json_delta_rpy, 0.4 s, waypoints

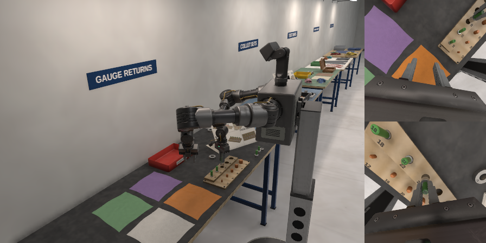R 407 -61 91, 0 0 -100, 83 -56 0, 14. L 503 233 213, 12 -33 -94, -94 -35 0, 42. Base. Camera -165 1491 985, 46 -82 -34, -88 -47 -5

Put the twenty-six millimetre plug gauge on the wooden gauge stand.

{"right": {"position": {"x": 1.3, "y": -0.1, "z": -4.2}, "grip": 0.08}, "left": {"position": {"x": 0.0, "y": 0.2, "z": -0.1}}}
